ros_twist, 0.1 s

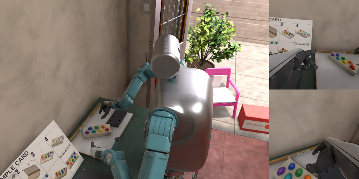R 492 -139 117, 46 37 -81, 62 -79 0, 21, tips 15 21 124, 15 72 125, 7 43 74. L 392 122 104, 17 -69 -71, -97 -24 0, 0, tips 51 -87 90, 16 -57 126, 6 -44 74. Base. Camera -14 894 1117, 22 -79 -58, -96 -28 1

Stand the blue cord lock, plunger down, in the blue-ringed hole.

right_twist: {linear: {x: -0.137, y: -0.157, z: 0.055}, angular: {x: 0.08, y: -0.11, z: 0.43}}
right_gripper: {position: 0.022}
right_thumb: {thumb_x: 0.000, thumb_y: 0.000, thumb_z: 0.000}
right_index: {index_x: 0.000, index_y: 0.000, index_z: 0.000}
right_middle: {middle_x: 0.000, middle_y: 0.000, middle_z: 0.000}
left_twist: {linear: {x: 0.000, y: 0.000, z: 0.000}, angular: {x: 0.00, y: 0.00, z: 0.00}}
left_gripper: {position: 0.000}
left_thumb: {thumb_x: 0.010, thumb_y: -0.010, thumb_z: 0.010}
left_index: {index_x: 0.000, index_y: 0.000, index_z: 0.000}
left_middle: {middle_x: 0.000, middle_y: 0.000, middle_z: 0.000}
cmd_vel: {linear: {x: 0.000, y: 0.000}, angular: {z: 0.00}}
